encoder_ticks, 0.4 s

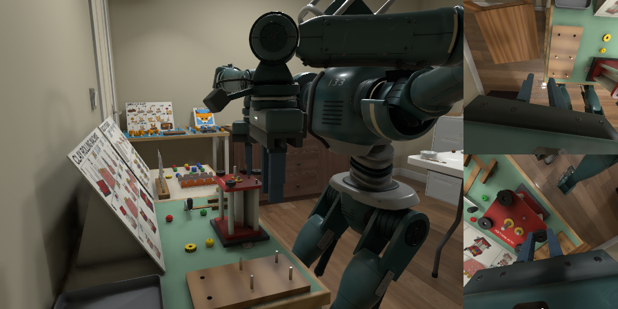R joints 101 -3 -93 88 -78 87 -150, 370 105 178, -1 -1 -100, -87 50 0, 24. L joints 126 63 -120 96 -74 91 19, 454 371 227, 0 0 -100, -17 -99 0, 29. Torso joints 365. Base. Camera 633 746 372, -29 -93 -22, -95 30 -1
3203,2015,986,3051,1160,3036,343,24,3478,2766,685,3136,1204,3088,2264,29,365,0,0,2048

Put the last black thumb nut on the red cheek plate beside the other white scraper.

3200,2014,984,3047,1158,3034,341,0,3478,2766,685,3136,1204,3088,2264,29,365,0,0,2048
